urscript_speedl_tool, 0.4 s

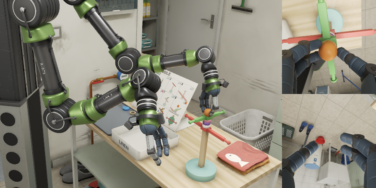R 79 587 873, 33 92 -19, 32 9 94, 38, tips 0 -28 145, 12 27 147, -12 27 146. L 312 641 1304, 0 100 1, 34 1 -94, 24, tips 0 21 145, 12 -20 146, -12 -21 146. Base. Camera 964, 1 40 92, 100 -3 0

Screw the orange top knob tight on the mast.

speedl(in_tool([0.000, 0.001, 0.000, 0.00, 0.00, 0.00]), a=5) # right
rq_move(178) # right
set_thumb([0.000, 0.000, 0.000]) # right
set_index([0.000, 0.000, 0.000]) # right
set_middle([0.000, 0.000, 0.000]) # right
speedl(in_tool([-0.002, 0.001, 0.002, -0.02, 0.00, 1.99]), a=5) # left
rq_move(237) # left
set_thumb([0.000, -0.003, 0.000]) # left
set_index([0.000, 0.000, 0.000]) # left
set_middle([0.000, 0.000, 0.000]) # left
set_base([0.000, 0.000, 0.000])
